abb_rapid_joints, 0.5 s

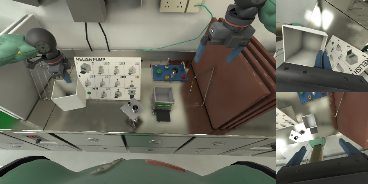R joints 65 60 -46 138 98 -114 75, 508 -265 1347, 0 0 -100, 0 -100 0, 110. L joints 75 77 -81 136 -97 88 -16, 527 357 1186, 0 0 -100, 97 26 0, 2. Torso joints 901. Base. Camera 135 8 1650, 58 1 -82, 2 -100 0
T_ROB_R: MoveAbsJ [64.9,60.3,-45.5,138.2,98.3,-113.7,74.8], vmax, fine, tool0;
T_ROB_R: g_MoveTo 110.0;
T_ROB_L: MoveAbsJ [75.1,76.6,-80.9,135.6,-96.6,88.3,-16.3], vmax, fine, tool0;
T_ROB_L: g_MoveTo 2.4;
Set_torso [901.2];
Set_base [0.0,0.0,0.0];

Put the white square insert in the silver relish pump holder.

T_ROB_R: MoveAbsJ [64.7,60.8,-45.4,138.3,98.4,-113.5,74.4], vmax, fine, tool0;
T_ROB_L: MoveAbsJ [75.2,76.3,-80.9,135.7,-96.5,88.7,-16.0], vmax, fine, tool0;
T_ROB_L: g_MoveTo 0.4;
Set_base [-5.5,-70.1,-0.1];
